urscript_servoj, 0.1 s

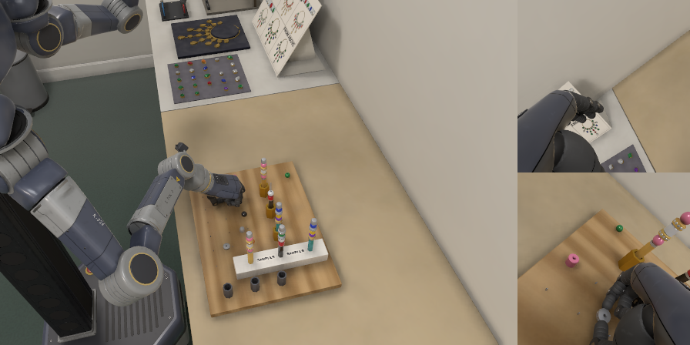R joints 41 48 -107 97 10 -64 71, 468 -61 18, 2 4 -100, 99 10 3, 7, tips 17 30 106, 18 60 108, 6 44 74, -10 40 66, -21 39 59. L joints 47 77 -28 93 52 -115 13, 505 339 416, 0 0 -100, -100 0 0, 96, tips 15 12 123, 21 -106 124, 4 -106 125, -13 -107 122, -28 -104 102. Torso joints 626. Base. Camera 390 -814 974, 15 65 -74, 97 -23 -1
servoj([0.7168, 0.8348, -1.8710, 1.6873, 0.1687, -1.1107, 1.2469]) # right
rq_move(238) # right
set_thumb([0.017, 0.030, 0.106]) # right
set_index([0.018, 0.060, 0.108]) # right
set_middle([0.006, 0.044, 0.074]) # right
set_ring([-0.010, 0.040, 0.066]) # right
set_little([-0.021, 0.039, 0.059]) # right
servoj([0.8255, 1.3361, -0.4852, 1.6233, 0.9014, -2.0120, 0.2259]) # left
rq_move(0) # left
set_thumb([0.015, 0.012, 0.123]) # left
set_index([0.021, -0.106, 0.124]) # left
set_middle([0.004, -0.106, 0.125]) # left
set_ring([-0.013, -0.107, 0.122]) # left
set_little([-0.028, -0.104, 0.102]) # left
set_torso([0.626])
set_base([0.000, 0.000, 0.0000])

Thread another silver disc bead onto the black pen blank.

servoj([0.7148, 0.8586, -1.8385, 1.7343, 0.2032, -1.1570, 1.2268]) # right
rq_move(244) # right
set_thumb([0.017, 0.032, 0.105]) # right
set_index([0.018, 0.059, 0.106]) # right
set_middle([0.006, 0.044, 0.071]) # right
set_ring([-0.010, 0.040, 0.063]) # right
set_little([-0.020, 0.039, 0.056]) # right
servoj([0.8260, 1.3364, -0.4845, 1.6247, 0.9020, -2.0129, 0.2262]) # left
set_base([0.000, 0.000, 0.0003])
